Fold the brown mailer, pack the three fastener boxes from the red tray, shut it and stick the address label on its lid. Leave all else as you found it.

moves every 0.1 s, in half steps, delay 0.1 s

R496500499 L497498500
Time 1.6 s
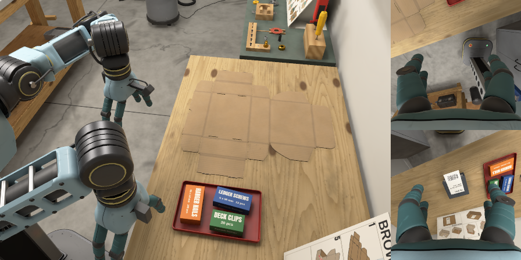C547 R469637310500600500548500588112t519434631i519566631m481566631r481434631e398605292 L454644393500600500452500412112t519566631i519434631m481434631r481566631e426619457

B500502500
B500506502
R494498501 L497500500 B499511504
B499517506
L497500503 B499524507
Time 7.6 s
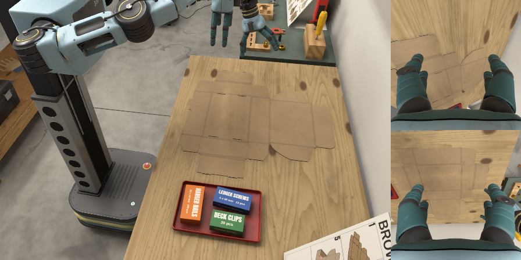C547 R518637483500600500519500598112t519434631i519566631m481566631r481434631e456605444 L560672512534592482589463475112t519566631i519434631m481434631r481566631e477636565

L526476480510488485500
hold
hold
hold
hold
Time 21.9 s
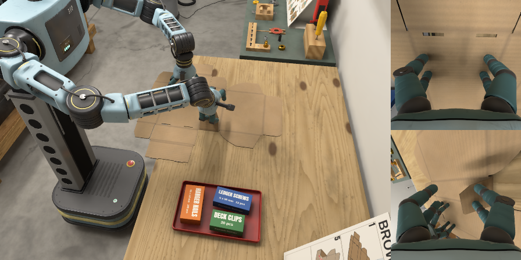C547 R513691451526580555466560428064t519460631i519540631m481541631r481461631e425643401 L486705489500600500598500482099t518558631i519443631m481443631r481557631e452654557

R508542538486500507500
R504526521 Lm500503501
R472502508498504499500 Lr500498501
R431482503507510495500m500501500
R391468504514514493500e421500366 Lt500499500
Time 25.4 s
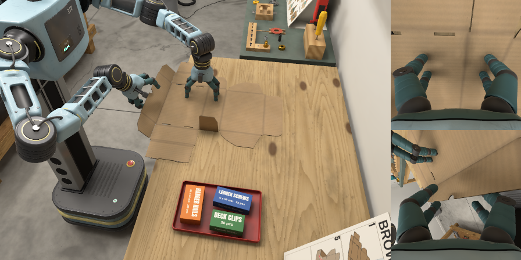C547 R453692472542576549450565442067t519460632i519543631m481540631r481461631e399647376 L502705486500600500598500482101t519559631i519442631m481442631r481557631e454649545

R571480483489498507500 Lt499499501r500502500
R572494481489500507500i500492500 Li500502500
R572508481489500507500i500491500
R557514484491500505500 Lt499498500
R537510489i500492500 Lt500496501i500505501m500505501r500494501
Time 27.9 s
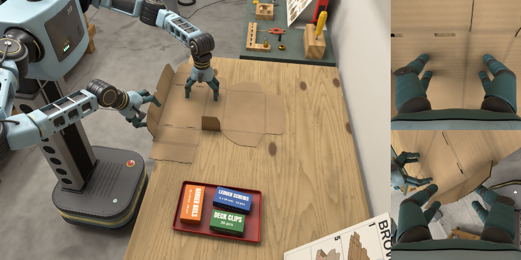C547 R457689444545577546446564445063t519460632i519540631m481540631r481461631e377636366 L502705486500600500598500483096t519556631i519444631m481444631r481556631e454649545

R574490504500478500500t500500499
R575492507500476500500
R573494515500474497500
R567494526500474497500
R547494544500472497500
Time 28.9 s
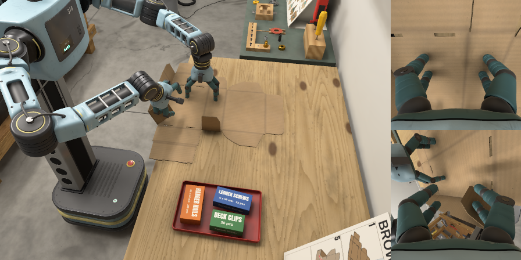C547 R474687457526577558468564430063t519461631i519540631m481541631r481461631e401640375 L502705486500600500598500483096t519556631i519444631m481443631r481555631e454649546

R473530561500468500500m500497500
R473530553500470500500
R478522536500478500500
R491510514500490500500
R516498471503506500500e489494491
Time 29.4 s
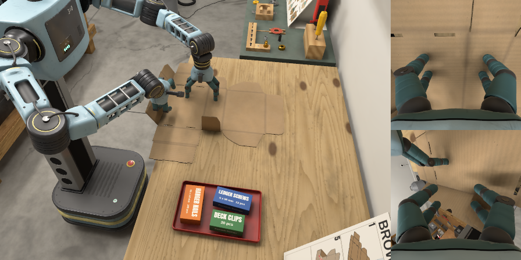C547 R469692467515577562483564425063t519461631i519540631m481538631r481461631e406644380 L502705486500600500598500483096t519556631i519444631m481443631r481555631e454649546

R532490433506518499500m500501501e472486477
R529488398507522498500
R510488377504520498500m500502500
R478494363503514500500
R450498356
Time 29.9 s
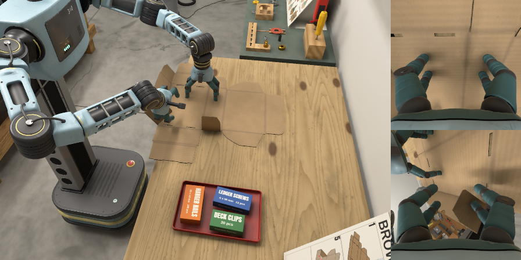C547 R473690451522575563476567430063t519460631i519540631m481539631r481461631e399642375 L502705486500600500598500483096t519556631i519444631m481443631r481555631e454649546

R432502352m500501500
R424504350
R422508351
R426520362
R446552399
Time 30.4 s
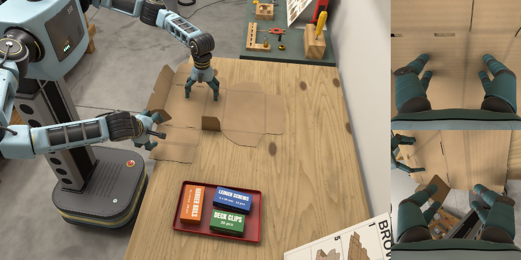C547 R459691420524574563474567431063t519460631i519540631m481540631r481461631e376636366 L502705486500600500598500483096t519556631i519444631m481444631r481556631e454649546

R467580442
R489590491
R504578524
R512550551
R515516561
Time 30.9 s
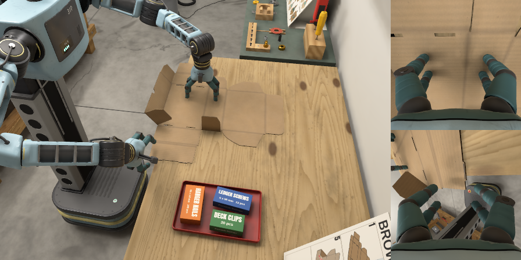C547 R454705412523574563474567431063t519460631i519540631m481540631r481461631e371637366 L502705486500600500598500483096t519556631i519444631m481444631r481556631e454649546

R512470551
R509428536
R508400528
R507388529
R509388543e505472497
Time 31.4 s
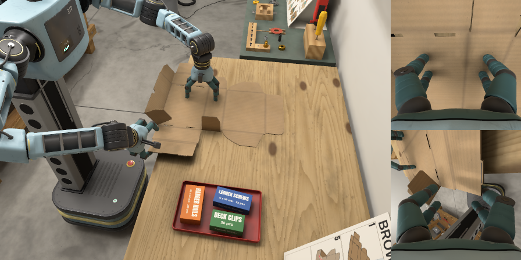C547 R456696421523574563474567430064t519460631i519540631m481540631r481461631e373637366 L502705486500600500598500483096t519556631i519444631m481444631r481556631e454649545

R511394556
R515404574
R517416586
R520430599
R521444607i500497500
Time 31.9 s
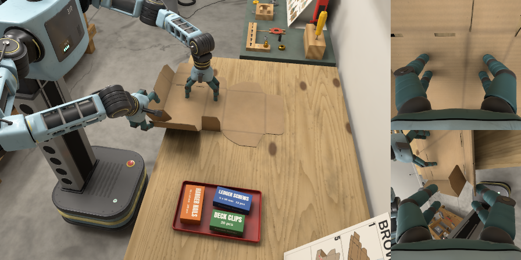C547 R459676434523575562474566430065t519460631i519542631m481540631r481461631e377633366 L502705486500600500598500483096t519556631i519444631m481444631r481556631e454649545

R521460613
R521474610
R515488579501500498500i500496500
hold
Ri500496500
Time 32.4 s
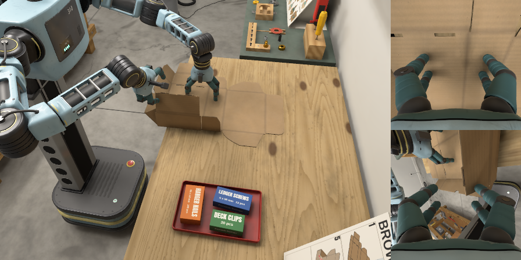C547 R463669453523575562474566430064t519460631i519541631m481540631r481461631e391634370 L502705486500600500598500483096t519556631i519444631m481444631r481556631e454649545

hold
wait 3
R503502503
R505502504
R505502504
hold
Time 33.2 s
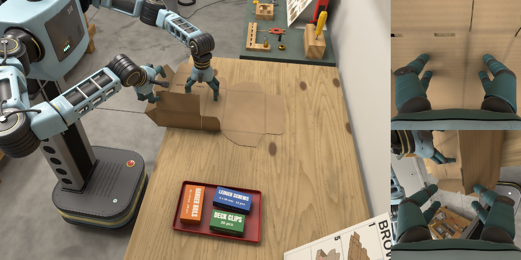C547 R463669454523574563474567430063t519460631i519539631m481540631r481461631e393635370 L502705486500600500598500483096t519556631i519444631m481444631r481556631e454649545

hold
hold
R475496508497506503500t500488501i500511501m500511500r500488500
R455492515496514507500t500482500i500521500m500518500r500482500 L499516504
R462496518490530515500i500523499 L497504503
R487502515487544523500i500518497 L497490503
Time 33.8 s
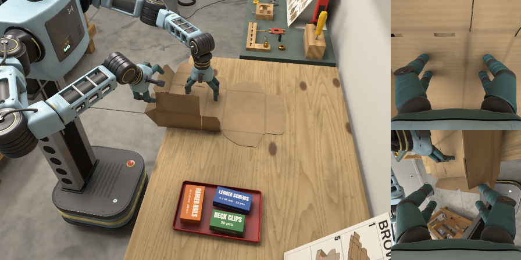C547 R459668455525576561470565431089t519447631i519552632m481551632r481449632e391634370 L502705486500600500598500483096t519556631i519444631m481443631r481556631e454649546

R515510513484552529500i500504499 L499474504
R527514512483558530500i500497500 L502460507
R531514510483558530500i500495501 L510448519498502499500t500501500i500499500m500499500r500501500
R531514510482560529500e572480538 L522446533497506497500t500495500i500504500m500504500r500495500
R534516509482560529500 L531458544491520492500t500489500i500510500m500510500r500489500
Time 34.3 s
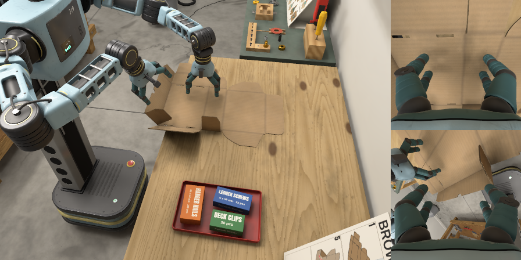C547 R462671457527587542434549443100t519443631i519559631m481557631r481443631e399632373 L503699487500600500598500482097t519557631i519444632m481444632r481557631e455648547

R535516511482560529500i500499500 L533474548483536486500t500489500
R535516511482560532500 L532486547478546479500t500489499i500510499m500510499r500489499
R534516509482560532500 L527496546476552478500t500496499i500509499m500509499r500496499
R534516509480560530500 L526498544475552477500t500495500i500503500m500504500r500496500
R535518508482560529500 L524500543475554477500t500498500m500501500
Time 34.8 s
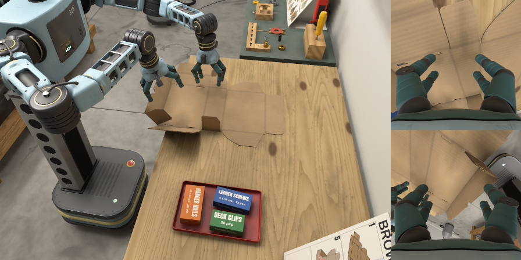C547 R470675458520596520407525472099t519443631i519558631m481557631r481443631e414628383 L510695496509599486589486457069t519542631i519457631m481458631r481544631e455647559

R535524508482560529500 L526500541475554477500t500493500i500507500m500507500r500491500
R536534506482558529500 L526502541475554477500t500499500i500503500m500502500r500497500
R535552508484550526500 L527502540475554477500t500496500i500507500m500507500r500493500
R533574507488542521500 L526502541474554479500t500502500i500499500m500499500r500501500
R527600504493526512500 L526502541474554479500r500502500
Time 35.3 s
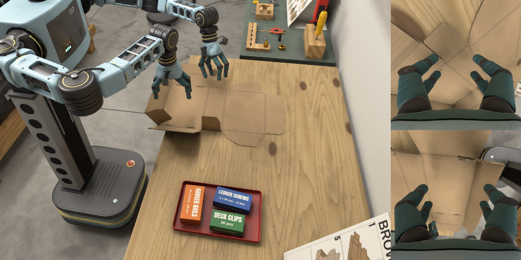C547 R477682459503600503400503509099t519443631i519558631m481557631r481443631e425628397 L516695504515592464564463432059t519537631i519462631m481463631r481537631e450650573

R522618502496514505500 L528500541473552476500
R513608500 L527502540473552476500
R506588499 L527502540473552476500
R501566498 L527504540475554477500
R497552500 L527506537475552477500
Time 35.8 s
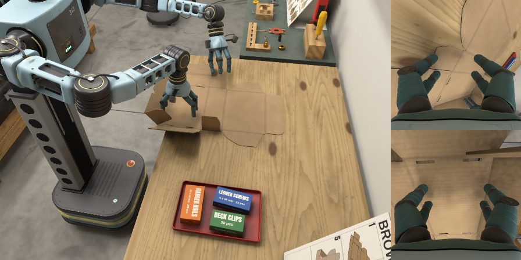C547 R481702460499600500402499518099t519443631i519558631m481557631r481443631e429636405 L522695512511581443528442423063t519540631i519460631m481461631r481540631e447652578

R498534499 L517514527481538482500
L509520515489524488500
L503520505
hold
Rt499500501
